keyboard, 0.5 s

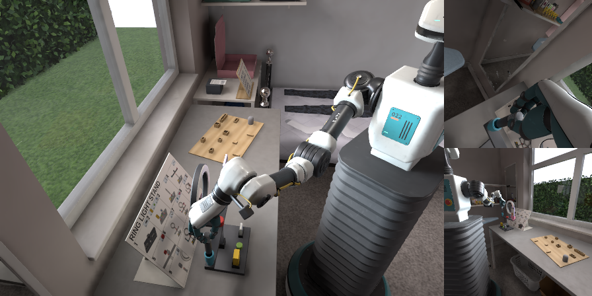R -74 696 466, 1 100 -1, -95 0 -33, 9, tips 16 33 125, 23 56 126, 2 58 126, -10 40 66, -22 39 59. Base. Camera 1002, -3 63 78, 100 4 0

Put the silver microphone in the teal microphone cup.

> a1 f12 s1 j1 x9
